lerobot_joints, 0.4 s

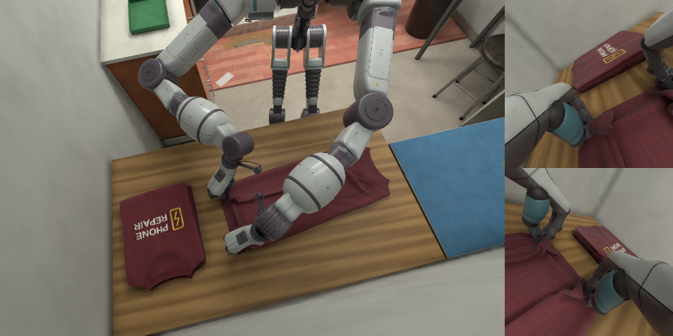R joints 75 54 -59 113 -151 98 -85, 703 -326 828, 0 1 -100, 68 -73 -1, 0, tips 17 52 151, 27 68 154, 5 69 154. L joints 102 -3 -82 43 86 -50 -23, 889 -257 827, 0 0 -100, -44 90 0, 0, tips 18 -52 151, 28 -69 154, 6 -67 154. Torso joints 431. Base. Camera 1017 -164 1801, -40 -6 -92, -3 100 -5
{"right_j1.pos": 74.6, "right_j2.pos": 54.4, "right_j3.pos": -59.2, "right_j4.pos": 113.2, "right_j5.pos": -150.7, "right_j6.pos": 97.6, "right_j7.pos": -84.8, "right_grip.pos": 0, "right_thumb_x.pos": 16.8, "right_thumb_y.pos": 52.4, "right_thumb_z.pos": 151.0, "right_index_x.pos": 26.8, "right_index_y.pos": 68.2, "right_index_z.pos": 154.2, "right_middle_x.pos": 4.8, "right_middle_y.pos": 69.4, "right_middle_z.pos": 154.3, "left_j1.pos": 101.6, "left_j2.pos": -3.2, "left_j3.pos": -82.0, "left_j4.pos": 43.5, "left_j5.pos": 86.4, "left_j6.pos": -49.6, "left_j7.pos": -23.4, "left_grip.pos": 0, "left_thumb_x.pos": 17.7, "left_thumb_y.pos": -51.6, "left_thumb_z.pos": 151.3, "left_index_x.pos": 27.8, "left_index_y.pos": -68.9, "left_index_z.pos": 154.3, "left_middle_x.pos": 5.8, "left_middle_y.pos": -67.4, "left_middle_z.pos": 153.9, "t1.pos": 431.5, "forward.pos": 0.0, "left.pos": 0.0, "turn_left.pos": 0.0}

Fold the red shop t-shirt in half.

{"right_j1.pos": 77.4, "right_j2.pos": 54.7, "right_j3.pos": -58.0, "right_j4.pos": 115.6, "right_j5.pos": -148.2, "right_j6.pos": 101.4, "right_j7.pos": -85.9, "right_grip.pos": 0, "right_thumb_x.pos": 25.7, "right_thumb_y.pos": 83.4, "right_thumb_z.pos": 136.0, "right_index_x.pos": 28.9, "right_index_y.pos": 45.3, "right_index_z.pos": 144.0, "right_middle_x.pos": 6.3, "right_middle_y.pos": 57.6, "right_middle_z.pos": 148.8, "left_j1.pos": 104.0, "left_j2.pos": -0.8, "left_j3.pos": -81.6, "left_j4.pos": 48.3, "left_j5.pos": 86.0, "left_j6.pos": -52.0, "left_j7.pos": -20.0, "left_grip.pos": 0, "left_thumb_x.pos": 25.4, "left_thumb_y.pos": -83.4, "left_thumb_z.pos": 136.2, "left_index_x.pos": 29.0, "left_index_y.pos": -44.9, "left_index_z.pos": 143.1, "left_middle_x.pos": 6.1, "left_middle_y.pos": -57.2, "left_middle_z.pos": 148.8, "t1.pos": 431.8, "forward.pos": 0.0, "left.pos": -0.3, "turn_left.pos": 0.0}
